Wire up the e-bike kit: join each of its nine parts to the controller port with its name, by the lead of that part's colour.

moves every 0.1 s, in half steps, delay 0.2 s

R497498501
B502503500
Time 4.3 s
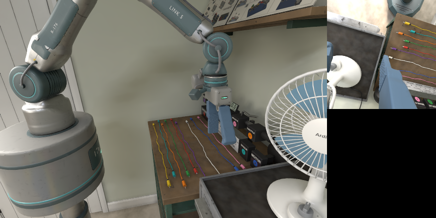C520 R532572377499600501486499599090e456451390

B507512500
R498496506 B514524500
B521536500
B526545501
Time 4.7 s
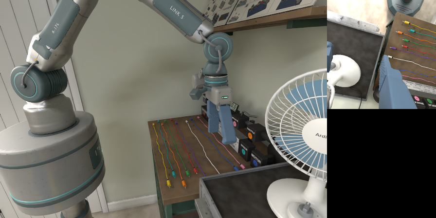C520 R532572378499600501486499599090e457451392

B530551501
B531554500
B532555500
B530552501
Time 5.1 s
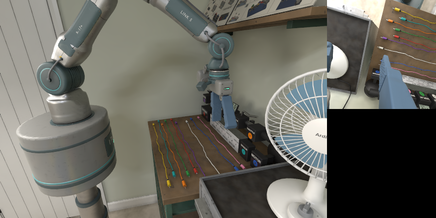C520 R540572398499600501485499599090e465451411

B527546501
B522537500
B516527500
B508515500
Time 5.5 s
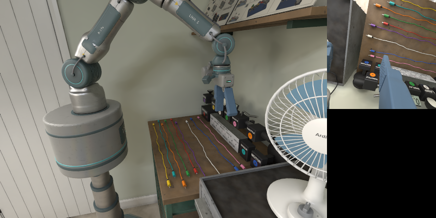C520 R550572424499600500485499599090e474451434

R496498494
hold
hold
hold
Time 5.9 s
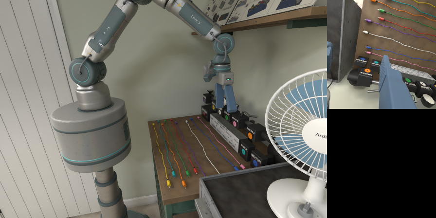C520 R552572430499600500485499599090e477450442

hold
hold
hold
hold
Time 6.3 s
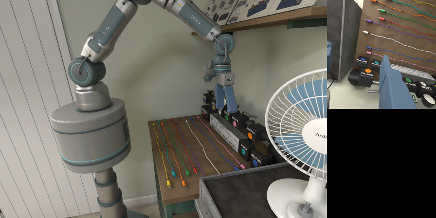C520 R552572429499600501485499599090e477451442

hold
hold
Re499512502
R497496501e495518503
Re493520502
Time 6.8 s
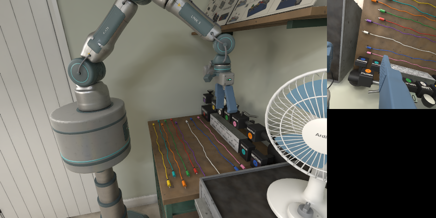C520 R552572429499600501485499599090e477451442

R497492501e491520503
Re491526503
Re491530503
Re491530503
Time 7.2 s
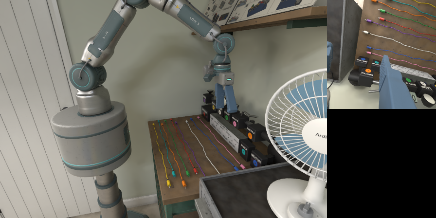C520 R552572429499600501485499599090e475454442

Re491532503
Re491534503
Re489534503
Re491534503
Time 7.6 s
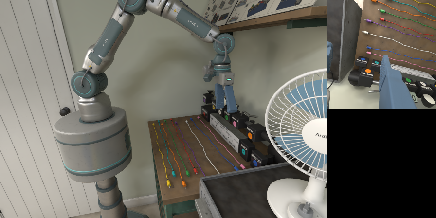C520 R552572429499600501485499599090e471459443

Re491534503
Re491536503
R497498503e493534502
Re495530503
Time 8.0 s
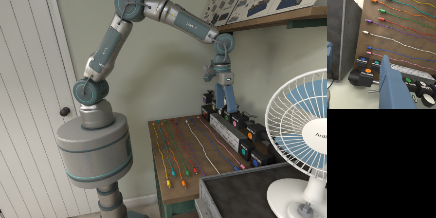C520 R552572429499600501485499599090e468465443

Re497524501
R497498501e500520500
Re502516501
hold
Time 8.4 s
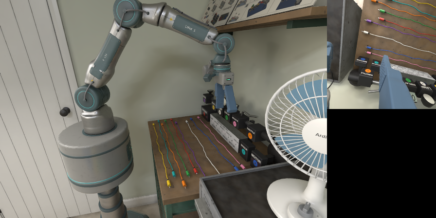C520 R552572429499600501485499599090e466471444

hold
hold
R497502501
R497508501e506514500
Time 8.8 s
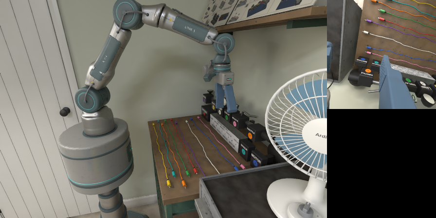C520 R552572429499600501485499599090e465472444

R497518501e504524499
R497528501e504534499
R497536501e504540499
R497544503e506546500
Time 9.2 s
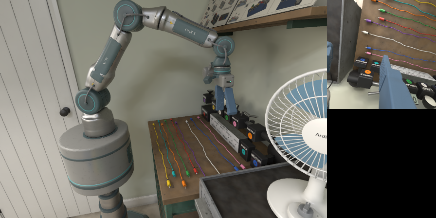C520 R553575429499600501485499599090e465475444

R495550503e506548500
R497546501e506548500
R497542501e506548500
R497540501e504546499
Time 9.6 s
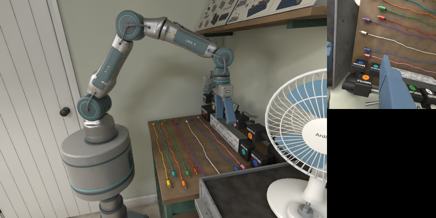C520 R552583429499600501485499599090e466483444

R497538501e504546501
R497538501e504546499
R497540501e504546499
R497540501e504546499
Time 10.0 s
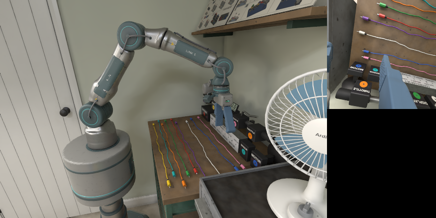C520 R552594429499600501485499599090e466492444

R497540501e504546499
R497540503e504546499
R497538503e504546501
R497538501e504546501
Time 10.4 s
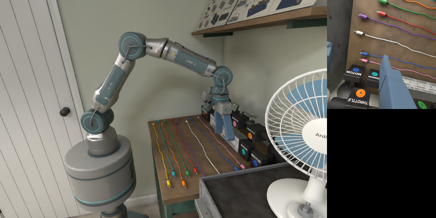C520 R552602429499600501485499599090e466501444

R497538501e504546499
R497542501e506546500
R497540501e506546500
R497538501e504546499
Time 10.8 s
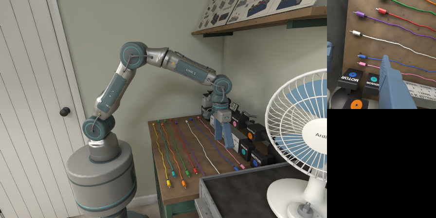C520 R552612429499600501485499599090e466510444

R497538501e504546501
R497542501e504546499
R497540501e504546499
R497530501e502544501
